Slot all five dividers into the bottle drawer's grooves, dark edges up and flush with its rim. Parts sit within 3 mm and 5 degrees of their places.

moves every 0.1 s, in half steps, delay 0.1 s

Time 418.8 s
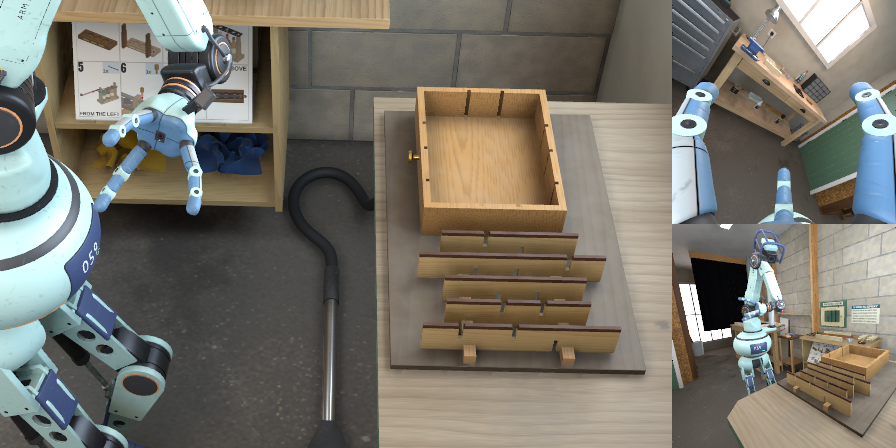C546 R438755518473507404407474524142t500418647i571541647m429541647e422672567

hold
B504501500
B514505500
B528511500
B541516500
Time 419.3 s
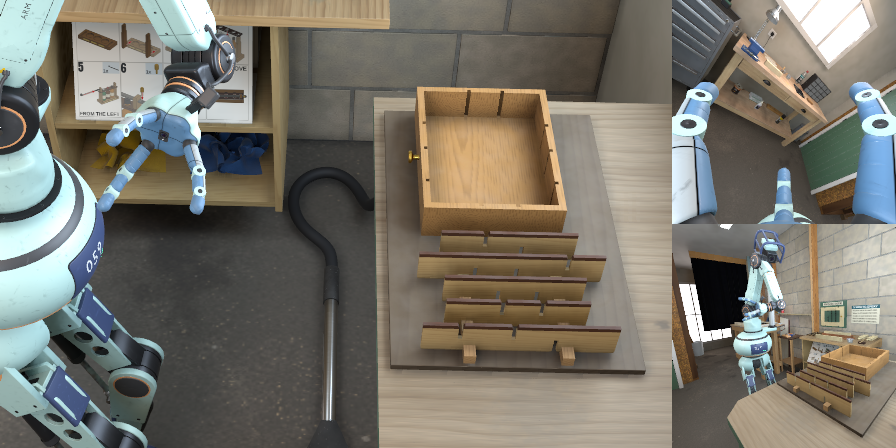C546 R441755519473507404407474524142t500418647i571541647m429541647e424672567

B550518501
B555520501
B555520501
B551519500
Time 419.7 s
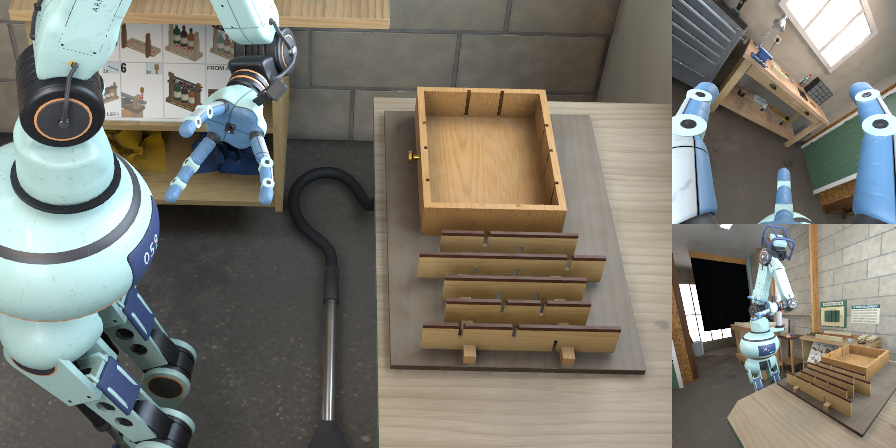C546 R465755524473507404407474524142t500418647i571541647m429541647e445672572

B542516500
B530511500
B517506500
hold
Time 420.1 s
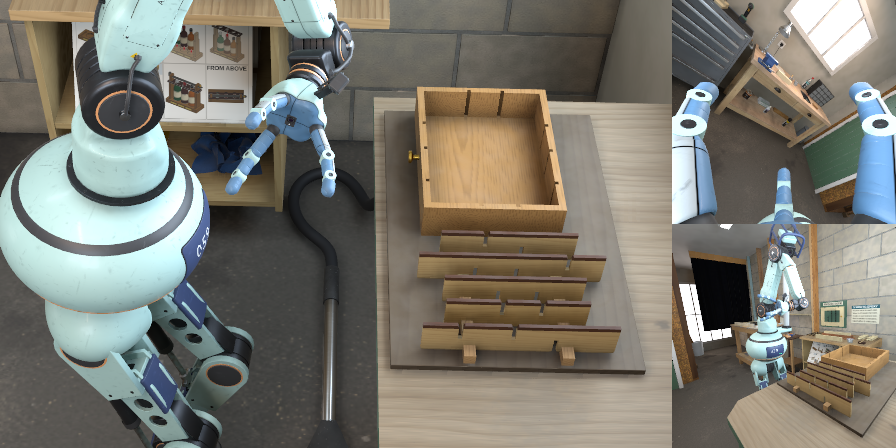C546 R483755528473507404407473524142t500418647i571541647m429541647e465672576

hold
hold
hold
hold
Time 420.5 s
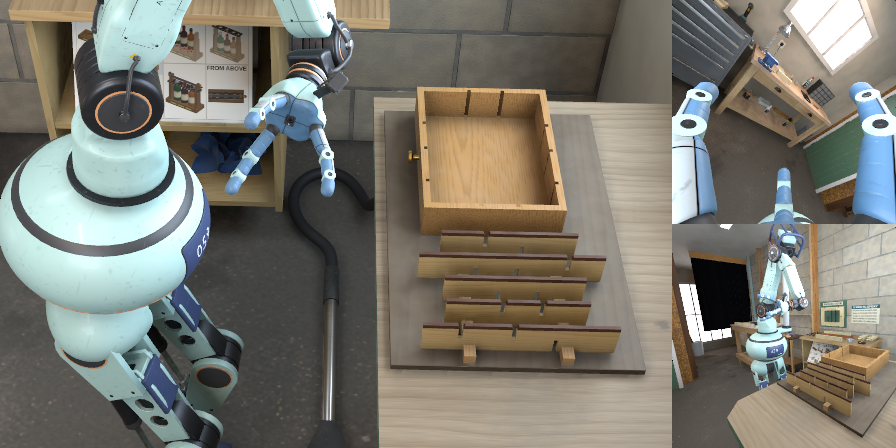C546 R482755527473507404407474524142t500418647i571541647m429541647e466672576

hold
hold
hold
R512504502503500495500t500511500i491495500m509495500
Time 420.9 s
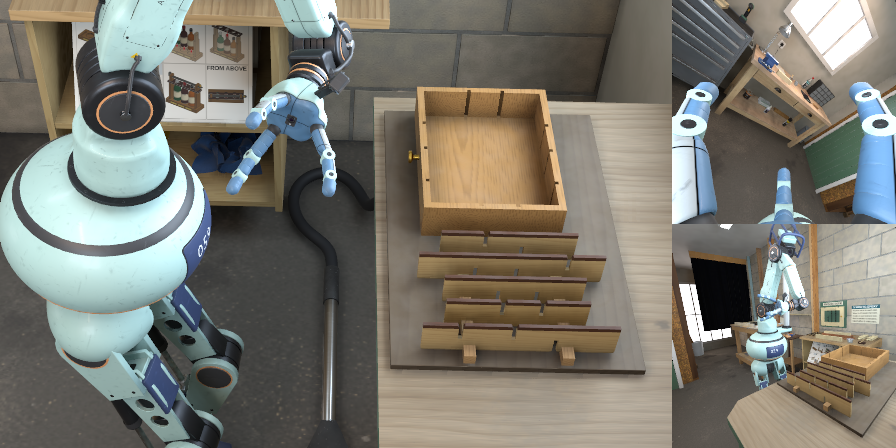C546 R483755527473507404407474524142t500418647i571541647m429541647e466672576

R528510506507500490500t500512500i490494500m510494500
R548518512513502484500t500511500i491495500m509495500
R564526516518504475500t500507499i491495499m509495499
R580536520523510469500t500506500i491495500m509495500
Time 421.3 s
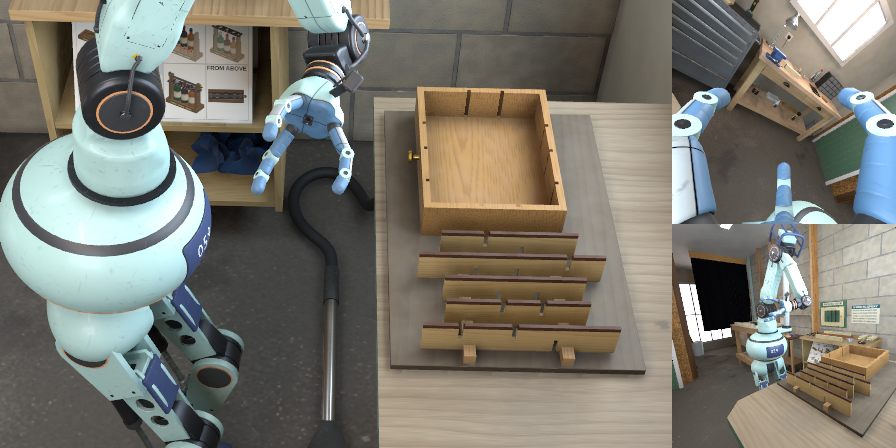C546 R490758529473516405405481524123t500431647i560535647m440535647e467672576

R591546521530514466500t500505500i491495500m509495500
R595552521531518462500t500506500i490494500m510494500
R592554519531522462500t500507500i490494500m510494500
R591556517531526462500t500508500i490494500m510494500
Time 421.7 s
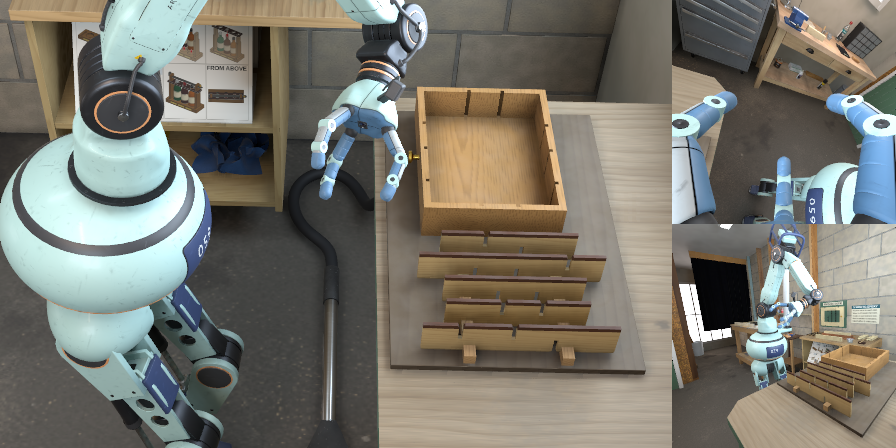C546 R509769534469542415406500534101t500438647i549528647m451528647e473675576

R587558515530528464500t500508500i490494500m510494500
R586560512530532464500t500508500i490494500m510494500
R587560508530534464500t500508500i489494500m511494500
R587558503530536464500t500508500i489494500m511494500
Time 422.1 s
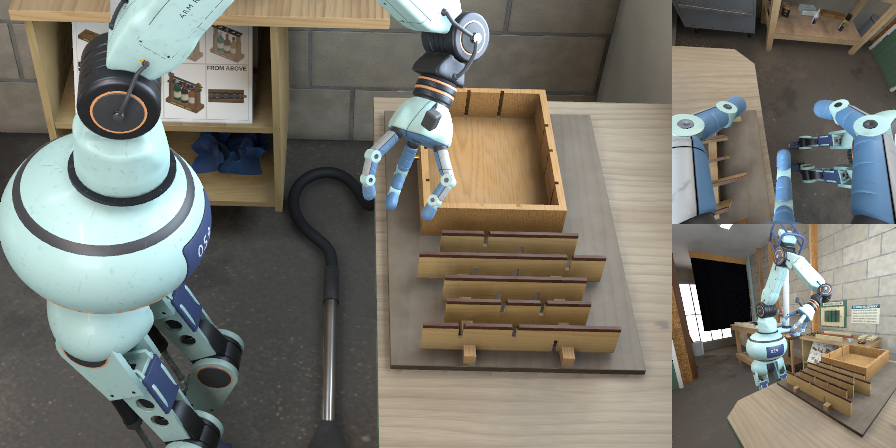C546 R529782538466568435418514556076t500448647i537521647m463521647e483682573

R584556500530538464500t500511500i489494500m511494500
R582556494530540466500t500512500i489494500m511494500
R585554489528542465500t500512500i489494500m511494500
R586552483528544465500t500512500i495497500m505497500
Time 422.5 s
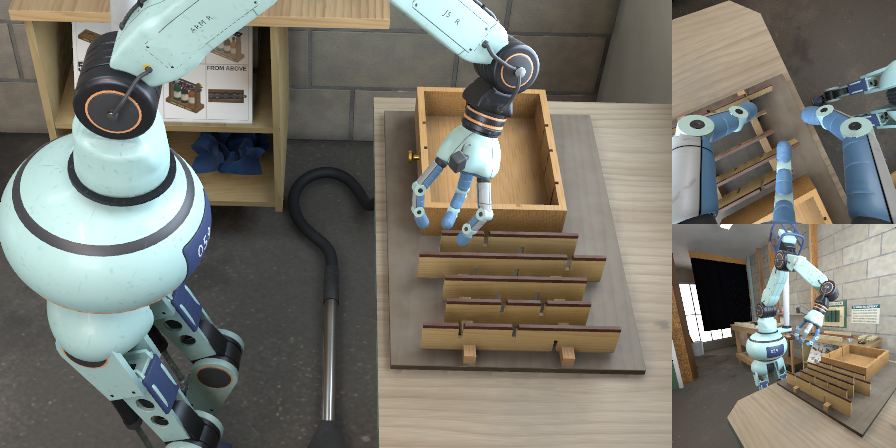C546 R547795539471587461443517580048t500461647i524514647m475514647e493690567

R586548475526544464500t500513500i496497500m504497500
R580544468525544466500t500512500
R576538464524544468500t500507497i488493495m512493495
R567532463521540473500t500504500i499500500m501500500
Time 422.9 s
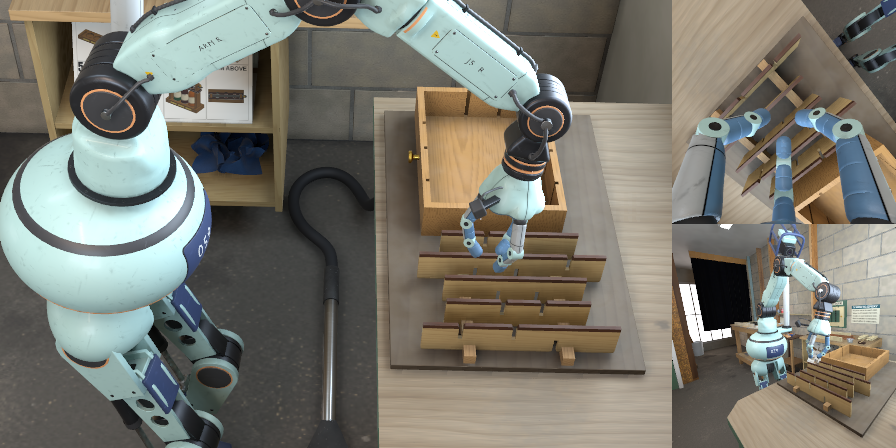C546 R566805534485598486476510597030t500476647i519511647m481511647e501700557

R555526466517532477500i501501500m499501500
R540518472512524482500
R524510481508516489500
R512504490504508493500
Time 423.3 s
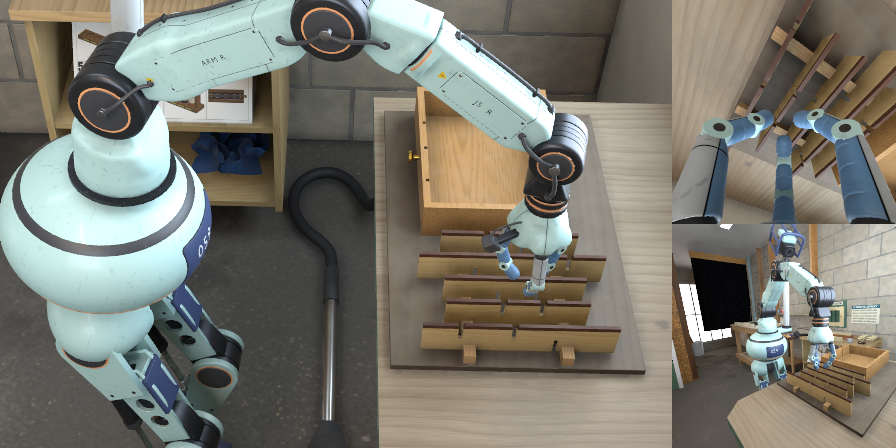C546 R578810527498600499499501600026t500478647i518510646m482510646e504708549

hold
hold
hold
hold
R494520506
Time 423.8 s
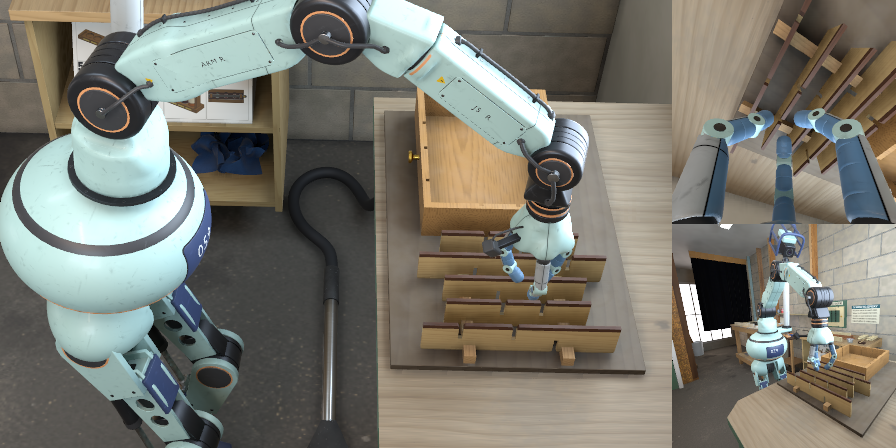C546 R579810527500600500501500600027t500478647i518511646m481511646e504708548

R489540512
R487552516501500503500
R487552516t500501500
R493552510t500508497i491495496m509495496
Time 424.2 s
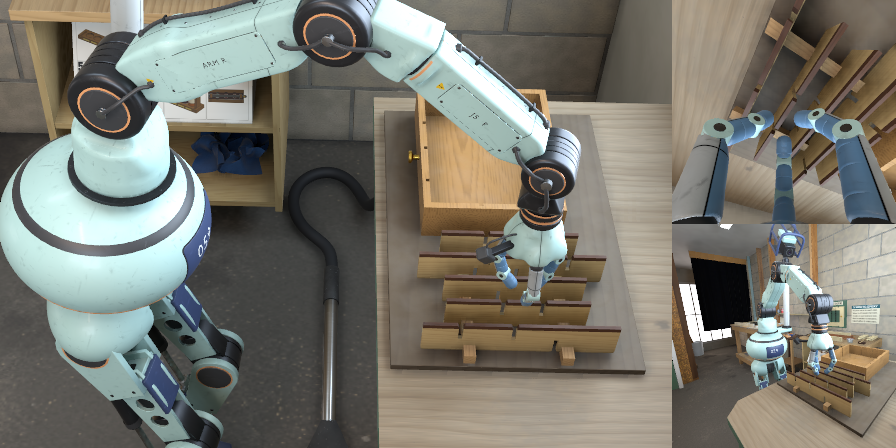C546 R577817529500600500501500600027t500478647i518511646m481511646e506710548

R496548503t500505500i496498500m504498500
R498534499t500504500i497498501m503498501
R500518500t500502501i499499502m501499502
Rt500503498i496498498m504498498
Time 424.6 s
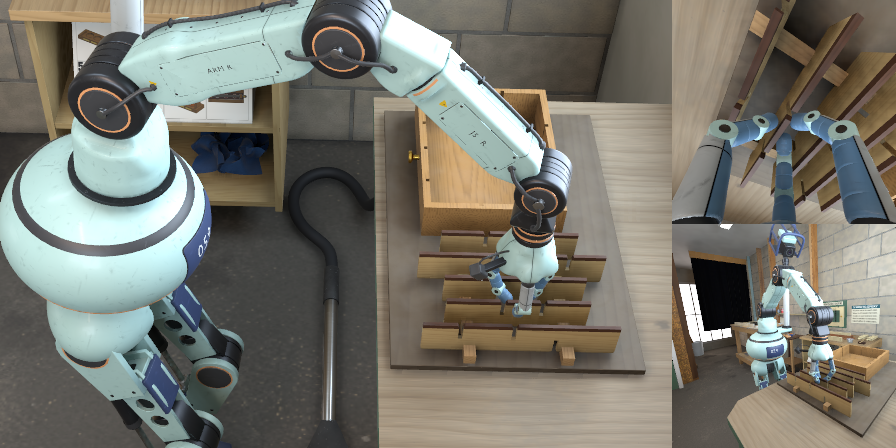C546 R576827530499600500501500600017t500484646i514508646m486508646e508714548

R500502500t500515493i482489489m518489489
Rt500504498i494497497m506497497
Rt500514493i485490490m515490490
Rt500525484i476484480m524484480
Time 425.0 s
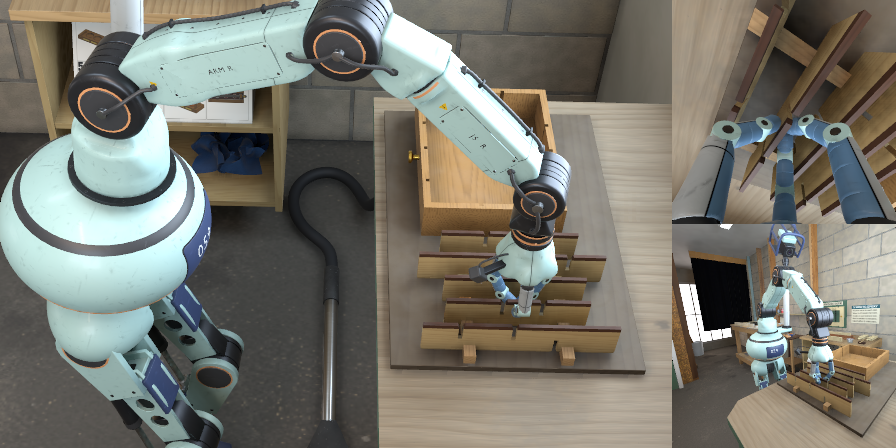C546 R576828530499600500501500600004t500488645i507505643m493505643e508715548

Rt500529479i472481473m528481473
Rt500529479i471482472m529482472
Rt500528480
Rt500527481
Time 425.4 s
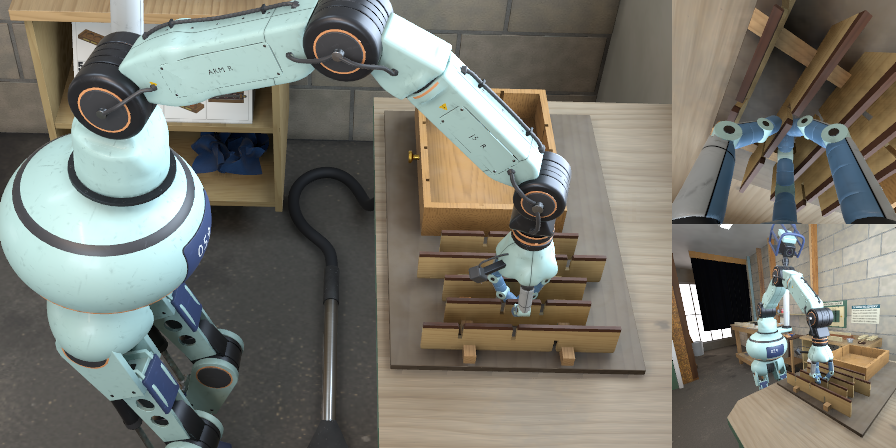C546 R576828530499600500501500600001t500489644i505505642m495505642e508715548

hold
hold
R500486500
R500470500
R500450500
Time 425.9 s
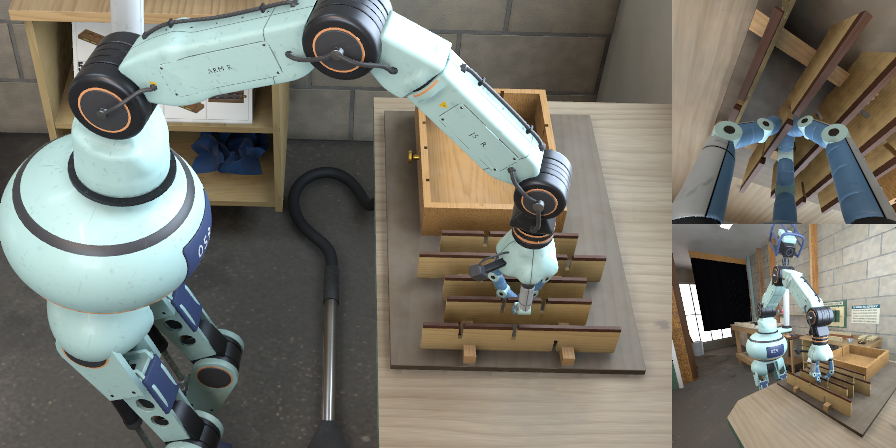C546 R576826530499600500501500600001t500489644i505505642m495505642e508714548

R500434504
R500418525
R499418554
R499446588
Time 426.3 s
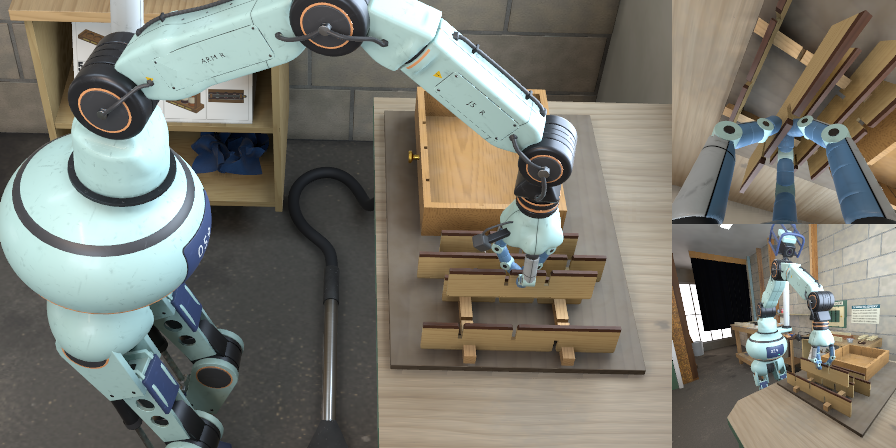C546 R576811534500600500501500600001t500489644i505505642m495505642e504707550

R496478614
R497496625
R496500627500500500500
R496500627
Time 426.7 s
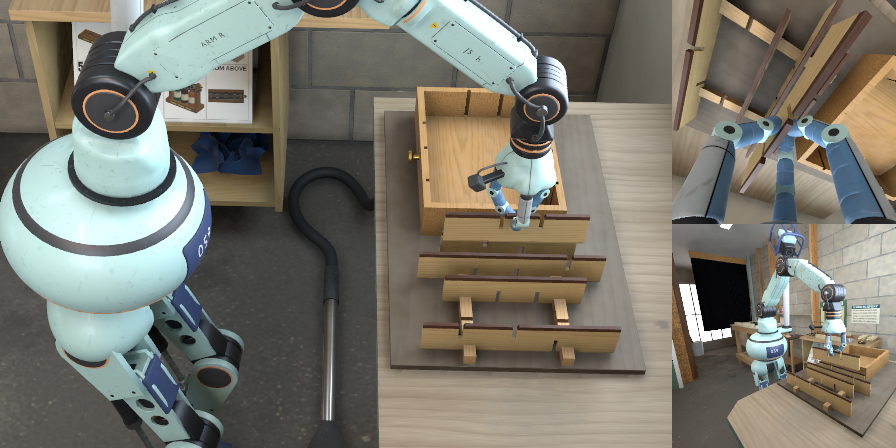C546 R575806558499600500501500600001t500489644i505505642m495505642e501700562

R496500627500500500500
R496500627
R496500627500500500500
R496500627
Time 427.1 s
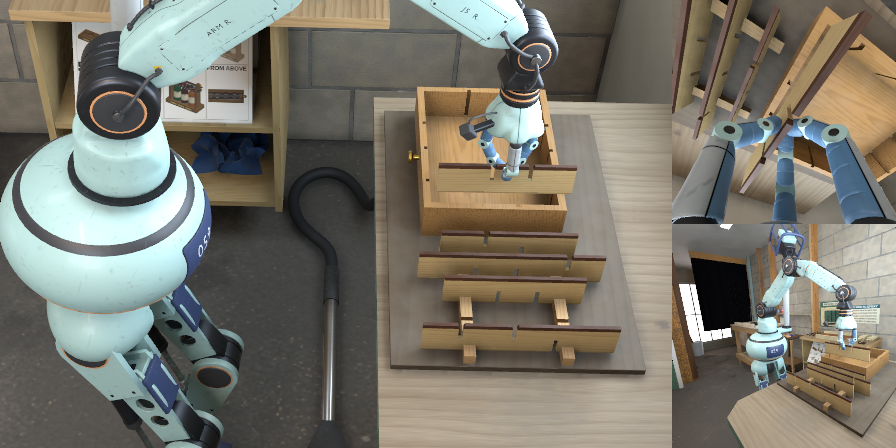C546 R574806585499600499501501600001t500489644i505505642m495505642e501699575

R496500627500500500500
R494500626
R496502622
R496504609500500500500
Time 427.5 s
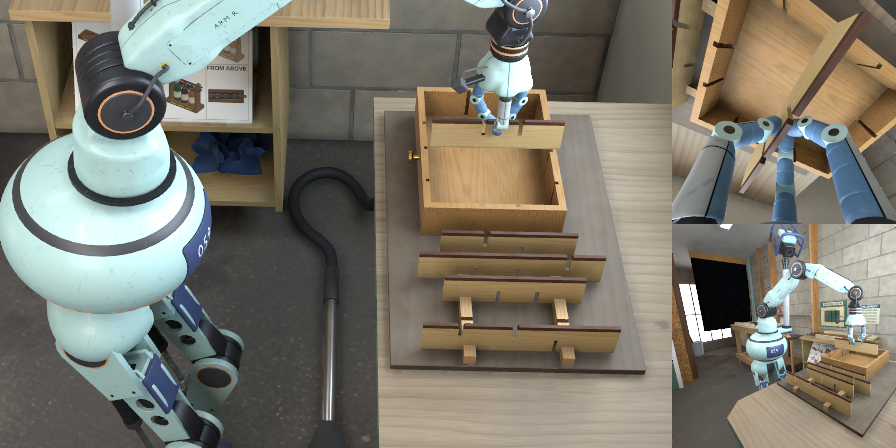C546 R573806613499600498501502600001t500489644i505505642m495505642e501702588

R497506591
R497508564
R499510540501498498500
R500508518
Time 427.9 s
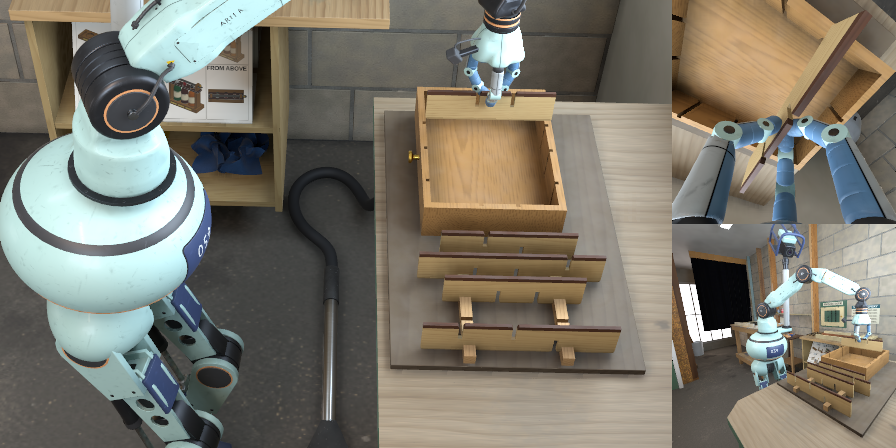C546 R572808630499600497501503600001t500489644i505505642m495505642e501707598

hold
hold
hold
R498510495506502501500
R498520492508502502500
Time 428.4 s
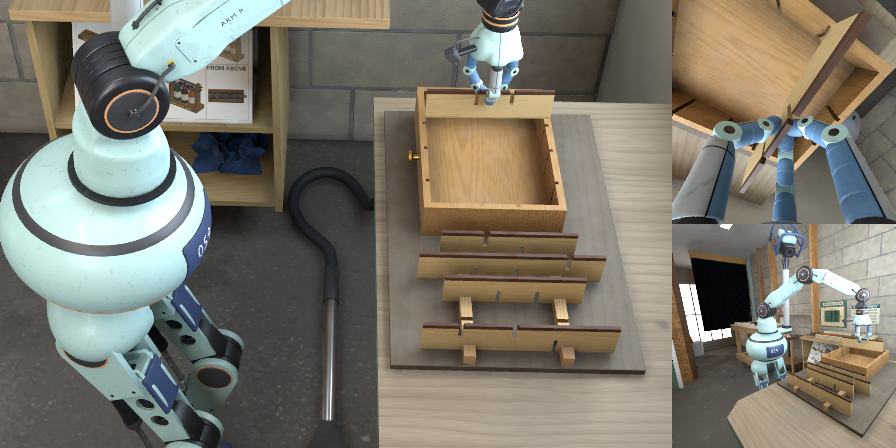C546 R572809631500600498500502600001t500489644i505505642m495505642e501708599

R499518493506502501500
R499514497
R500514500
R499518502
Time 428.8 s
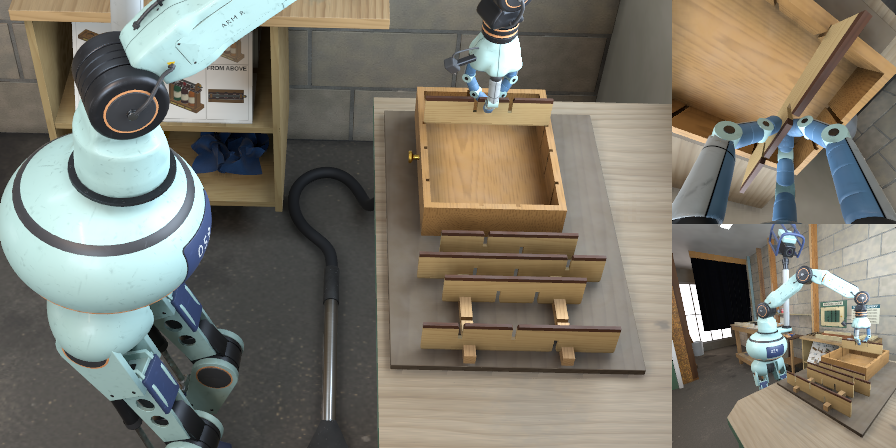C546 R572812631499600502502498600001t500489644i505505642m495505642e502709598

R500526500
R500536500
R500542500
R499542502
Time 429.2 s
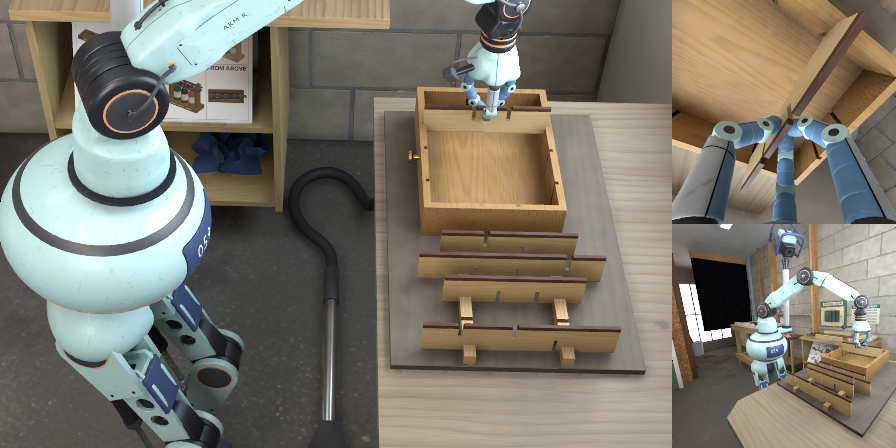C546 R571818631499600502502498600001t500489644i505505642m495505642e504712599

R499536502
R500528500
R500518500
R500512500
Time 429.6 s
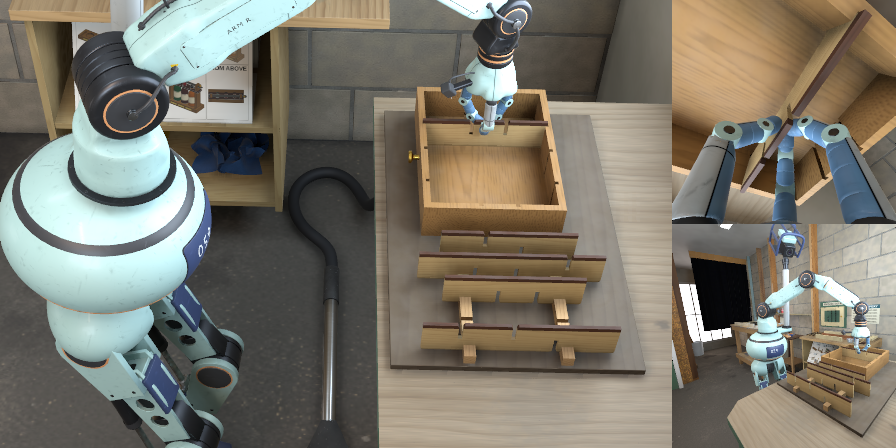C546 R571826631499600502502498600001t500489644i505505642m495505642e506716599

hold
hold
Rt500515492i484489488m516489488
Rt500499500i499500500m501500500
Ri501500500m499500500
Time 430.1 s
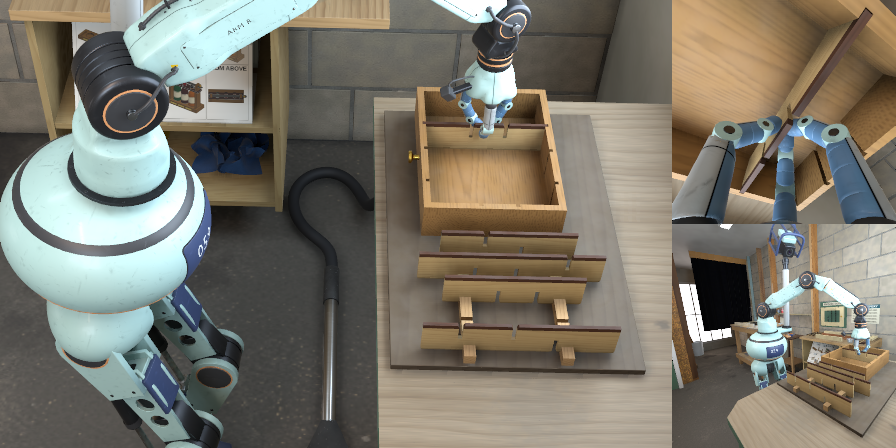C546 R571827631499600502502498600001t500489644i505505643m495505642e506717600

hold
hold
Ri499499499m501499499
hold
R500492500t500500499i500500499m500500499
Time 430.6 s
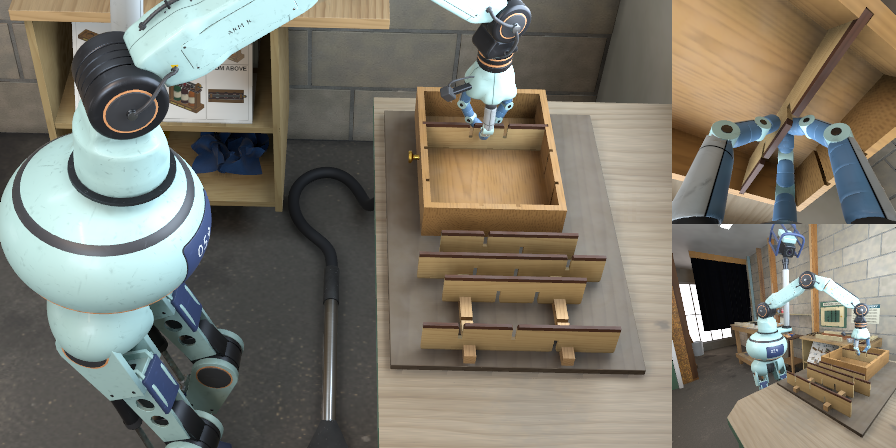C546 R571827631499600502502498600006t500487645i507506643m493507643e506717600

R500476500
R499458493500508500500t500494500i506503501m494503501
R500446479500522500500t500492501i508503503m492503503
R503450456500540500500t500493502i510503503m490503503
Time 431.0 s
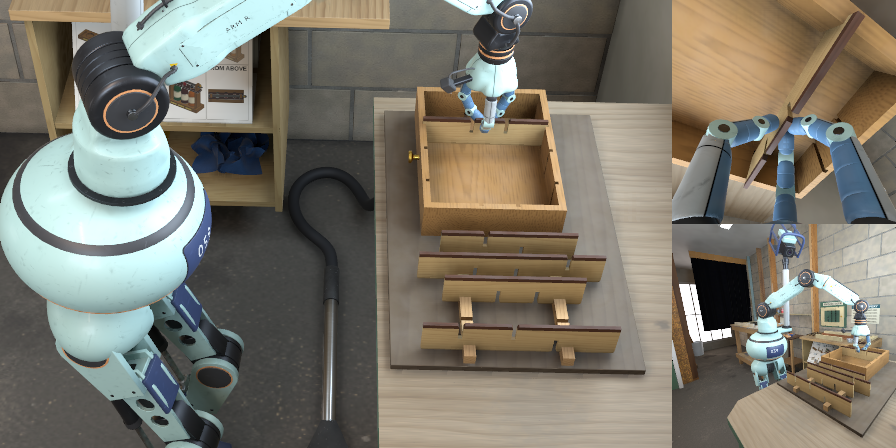C546 R571821630499600502506498600013t500484645i510509644m490509644e505714599

R505468428500558500500i509502503m491501503
R505486410500568500500i505501501m494499501
R505496405500572500500i502500501m498500501
R505498405500574500500
